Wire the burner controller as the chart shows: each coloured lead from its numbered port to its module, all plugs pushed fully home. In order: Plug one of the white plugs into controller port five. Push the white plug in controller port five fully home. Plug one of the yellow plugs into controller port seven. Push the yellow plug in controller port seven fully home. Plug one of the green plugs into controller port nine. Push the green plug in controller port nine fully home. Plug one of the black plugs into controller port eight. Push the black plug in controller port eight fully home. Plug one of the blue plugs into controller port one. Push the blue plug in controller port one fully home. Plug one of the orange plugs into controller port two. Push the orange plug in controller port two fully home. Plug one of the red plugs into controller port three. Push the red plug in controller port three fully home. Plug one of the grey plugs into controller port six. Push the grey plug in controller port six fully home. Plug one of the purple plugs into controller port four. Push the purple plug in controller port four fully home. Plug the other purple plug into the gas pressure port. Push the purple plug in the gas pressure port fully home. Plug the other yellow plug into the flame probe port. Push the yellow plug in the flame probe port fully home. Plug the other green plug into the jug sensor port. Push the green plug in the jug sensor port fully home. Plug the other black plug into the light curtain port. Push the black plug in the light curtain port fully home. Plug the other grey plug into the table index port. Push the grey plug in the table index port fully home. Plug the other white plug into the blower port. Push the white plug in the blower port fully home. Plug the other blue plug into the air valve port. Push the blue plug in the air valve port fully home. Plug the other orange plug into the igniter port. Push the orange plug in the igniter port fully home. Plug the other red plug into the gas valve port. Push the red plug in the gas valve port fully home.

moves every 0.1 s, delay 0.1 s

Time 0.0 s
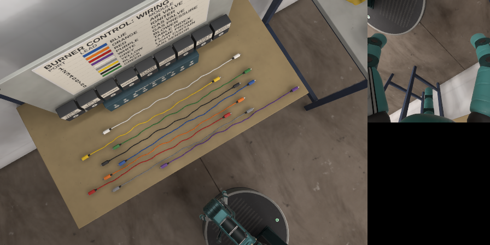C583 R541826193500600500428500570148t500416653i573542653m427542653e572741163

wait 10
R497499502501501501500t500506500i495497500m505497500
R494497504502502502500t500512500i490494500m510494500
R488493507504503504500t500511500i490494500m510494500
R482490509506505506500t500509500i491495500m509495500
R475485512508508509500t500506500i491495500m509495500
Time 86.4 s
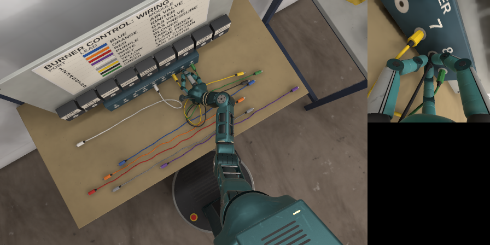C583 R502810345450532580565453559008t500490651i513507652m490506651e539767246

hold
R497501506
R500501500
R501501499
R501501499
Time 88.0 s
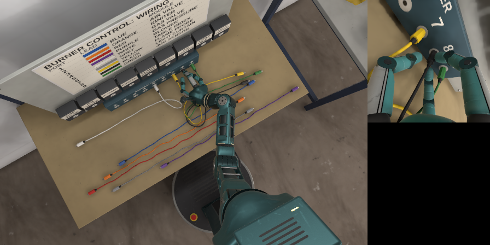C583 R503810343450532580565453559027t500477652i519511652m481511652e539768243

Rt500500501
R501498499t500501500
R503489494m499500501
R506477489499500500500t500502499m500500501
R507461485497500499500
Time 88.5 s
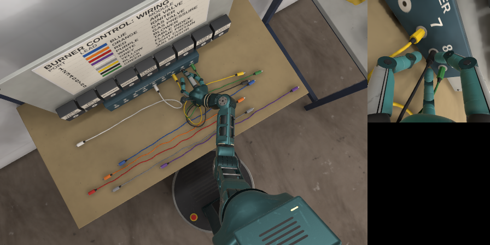C583 R503809342450532580565453559028t500477653i518510652m480512652e539768242

R508449483495501496500t500502500m502499500
R510443478492504492500
R512443472489507488500t500501500m502499499
R514451465488514485500
R515462461489521483500
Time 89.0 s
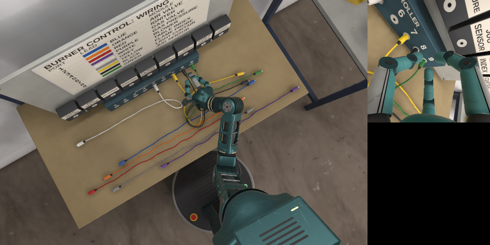C583 R509785331458547578563453562026t500479653i518510652m481511653e539770234

R513474460492527485500
R510484462495530487500
R509492466499531489500
R511497472503531490500
R519507486501530492500
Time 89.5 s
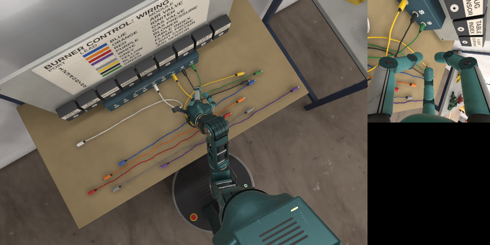C583 R517773312509561579573442536025t500479653i518510652m482510652e536771225

R530517500497529494500
R542527515491527498500
R550533524487525503500
R555535528489524508500
R556535527495524511500
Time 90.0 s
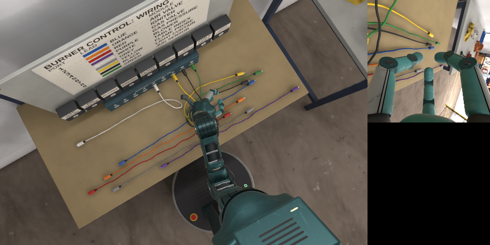C583 R535783313549565557578438504025t500479653i518510652m482510652e535771228

R550534524505524511500
R541533521514525509500
R532532520519523505500
R526530519520520502500
R519525515516514500500
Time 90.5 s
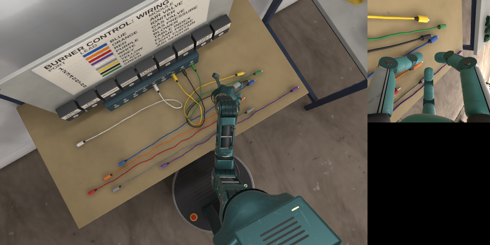C583 R559800325559570541581454463025t500479653i518510652m482510652e538770232

R514518511511509499500
R507509506
R502503502502501500500
R500500500
hold
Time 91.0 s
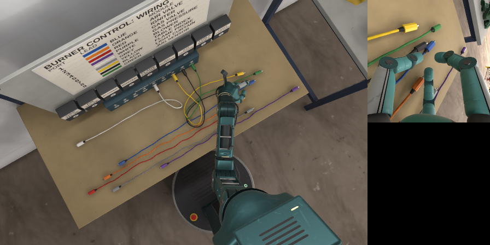C583 R565808330565563542573461444025t500479653i518510652m482510652e538770230

R501500501t500502500i499499500m501499500
R510502507499499502500t500503499i497498499m503498499
R521504514498499504500t500510496i488493494m512493494
R529507519497499505500t500501500i499500500m501500500
R531509520496499506500t500506498i493496497m507496497
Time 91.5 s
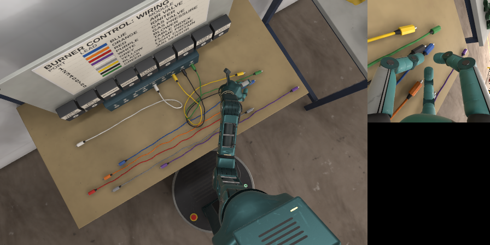C583 R569809333563565542575462445016t500484651i514508651m486508651e539770234

R526511517497500505500t500496502i505503503m495503503
R518512511
R509510505
R502505502i502501501m498501501
R499501502
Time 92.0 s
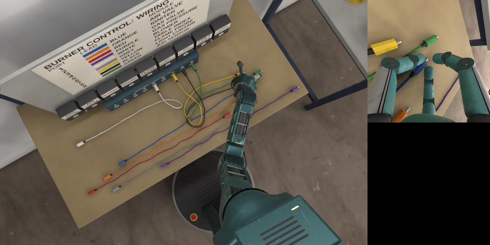C583 R580815340559571539577465447018t500483652i515509652m485509652e544767244

hold
R499504501
R500507500
R500506499
R500504498499500500500
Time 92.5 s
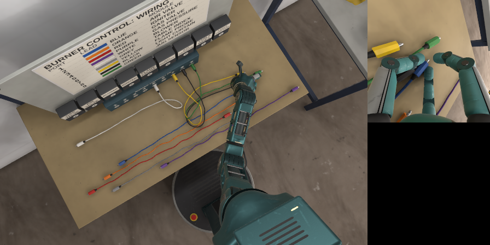C583 R580816341559570540577465447018t500483652i516509652m484509652e544767244

Rt500498501
R500504499
Rt500500501i499499500m501499500
hold
Rt500503499i493496497m506496497
Rt500507496i489494494m511494494
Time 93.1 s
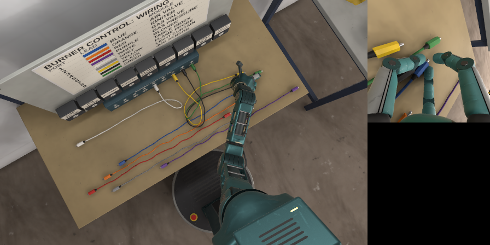C583 R580816341559570540577465447016t500485652i515508652m485509652e544767244

Rt500508496i488493493m512493493
Rt500508497m512493494
Ri496498498
Ri499499500
hold
R501502498
R504499496
